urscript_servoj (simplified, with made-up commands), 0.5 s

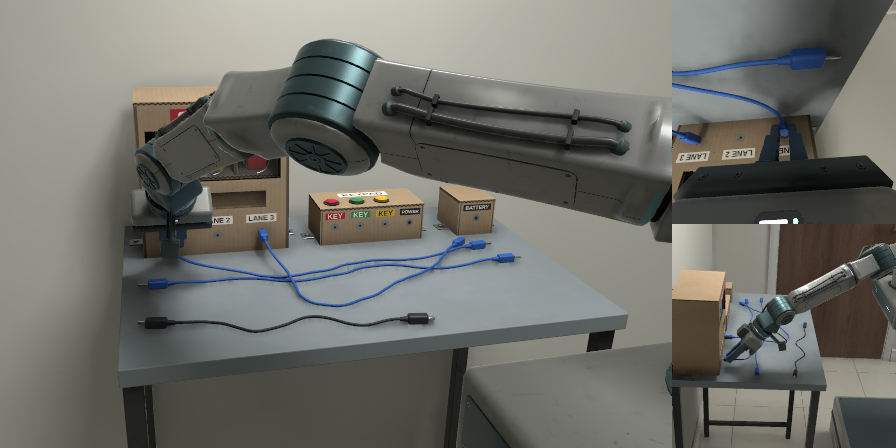R joints -56 81 -48 49 26 28 38, 745 432 41, 67 0 -74, 0 100 0, 12. Torso joints 566. Camera -285 461 441, 90 -26 -34, -26 -96 3
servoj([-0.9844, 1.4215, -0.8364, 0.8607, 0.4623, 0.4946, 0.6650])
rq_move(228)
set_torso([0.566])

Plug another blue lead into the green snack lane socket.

servoj([-0.9247, 1.4711, -0.8498, 0.7260, 0.4550, 0.5477, 0.6861])
rq_move(255)
